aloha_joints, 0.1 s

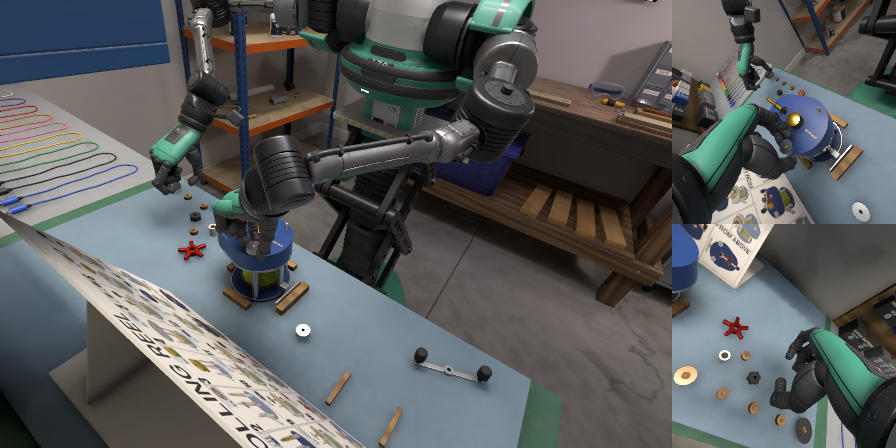R joints 89 65 -109 115 38 -52 73, 492 -234 93, 1 0 -100, 100 -1 1, 19, tips 17 24 106, 17 71 107, 7 43 74, -10 40 66, -21 39 59. L joints 80 18 -78 48 113 -82 -85, 561 54 150, -1 -2 -100, 33 94 -3, 26, tips 15 -26 124, 24 -67 125, 7 -68 125, -9 -40 66, -21 -39 60. Torso joints 293. Base. Camera 857 358 525, -70 -38 -60, -56 82 12
[1.398, 0.313, -1.355, 0.831, 1.975, -1.428, -1.479, 0.27, 0.015, -0.026, 0.124, 0.024, -0.067, 0.125, 0.007, -0.068, 0.125, -0.009, -0.040, 0.066, -0.021, -0.039, 0.060, 1.547, 1.131, -1.903, 2.007, 0.671, -0.906, 1.274, 0.19, 0.017, 0.024, 0.106, 0.017, 0.071, 0.107, 0.007, 0.043, 0.074, -0.010, 0.040, 0.066, -0.021, 0.039, 0.059, 0.293, 0.000, 0.000, 0.000]

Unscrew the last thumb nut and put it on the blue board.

[1.397, 0.310, -1.356, 0.827, 1.973, -1.426, -1.480, 0.19, 0.015, -0.031, 0.124, 0.024, -0.063, 0.125, 0.007, -0.063, 0.125, -0.009, -0.041, 0.066, -0.021, -0.039, 0.060, 1.547, 1.131, -1.903, 2.008, 0.671, -0.907, 1.275, 0.19, 0.017, 0.024, 0.107, 0.017, 0.070, 0.108, 0.007, 0.043, 0.074, -0.010, 0.040, 0.066, -0.021, 0.039, 0.060, 0.293, 0.000, 0.000, 0.000]
